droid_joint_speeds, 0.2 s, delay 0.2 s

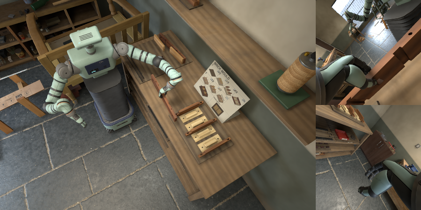R joints 34 51 2 126 97 -119 60, 474 -271 145, 1 0 -100, 94 34 0, 32, tips 13 17 104, 18 62 105, 3 62 105. L joints 63 60 -18 66 149 -133 -24, 550 352 168, 0 0 -100, 2 100 0, 15, tips 12 -24 105, 18 -51 106, 3 -52 106. Torso joints 191. Base. Camera 1221 -56 1388, -44 24 -87, 48 88 0

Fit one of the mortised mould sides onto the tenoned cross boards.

[-0.02, 0.01, 0.02, 0.02, 0.01, 0.00, 0.00, 0.60, 0.000, 0.000, 0.000, 0.000, 0.000, 0.000, 0.000, 0.000, 0.000, -0.01, 0.01, 0.01, 0.04, 0.01, 0.01, 0.01, 1.00, 0.000, 0.000, 0.000, 0.000, 0.000, 0.000, 0.000, 0.000, 0.000, 0.000, 0.246, -0.001, 0.00]
